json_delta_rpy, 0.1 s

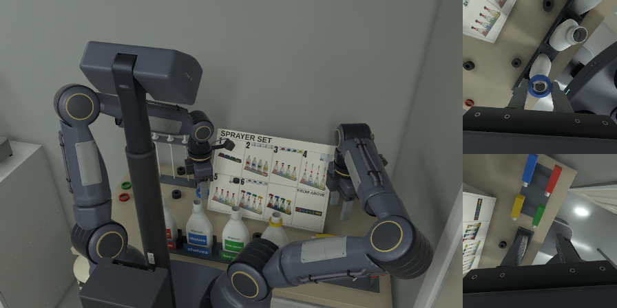R 299 -378 1138, 0 0 -100, -89 -46 0, 52. L 333 15 1095, 0 0 -100, -88 -48 0, 38. Base. Camera -577 -304 1891, 80 20 -57, 24 -97 -1

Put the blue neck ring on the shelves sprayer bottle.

{"right": {"position": {"x": -0.4, "y": 0.4, "z": 0.2}}, "left": {"position": {"x": -3.1, "y": 2.9, "z": -3.0}, "grip": 0.26}}
